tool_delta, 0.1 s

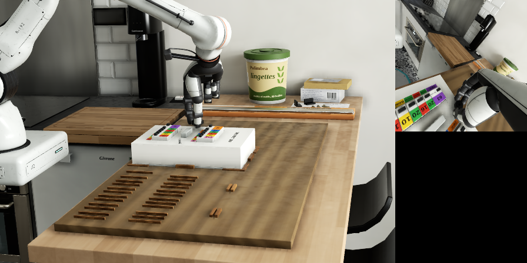R -22 437 1833, -2 100 0, -18 0 98, 17, tips 20 44 177, 34 81 178, 9 83 177, -15 61 80, -31 60 73. Base. Camera 544, -1 25 97, 100 4 0

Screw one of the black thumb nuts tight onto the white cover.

R500499504500500500485t500515496i499494498m500493497r500501500l501499500 B500500500
